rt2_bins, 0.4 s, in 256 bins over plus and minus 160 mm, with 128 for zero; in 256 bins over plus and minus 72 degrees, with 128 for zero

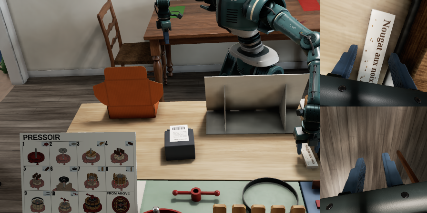R 325 -262 212, 0 0 -100, 31 95 0, 30. L 242 693 35, -17 -16 -97, -86 51 6, 54. Base. Camera 1228 1517 1021, -36 -77 -52, -88 47 -9

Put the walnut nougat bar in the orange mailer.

0 128 128 128 128 128 128 186 128 129 114 128 128 127 178 128 128 128
